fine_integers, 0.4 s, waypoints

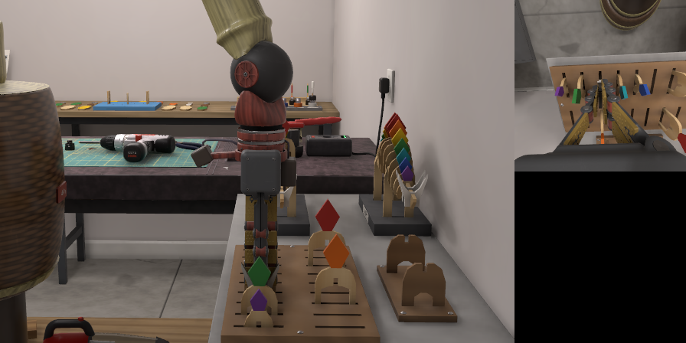R 548 -307 42, 0 0 -100, 3 100 0, 5. Camera 527 -1311 382, 2 98 -19, 100 -2 0
54813,-30665,4183,-527,-31402,8,527

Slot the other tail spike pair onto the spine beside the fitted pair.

54998,-28183,12358,-530,-31393,46,0
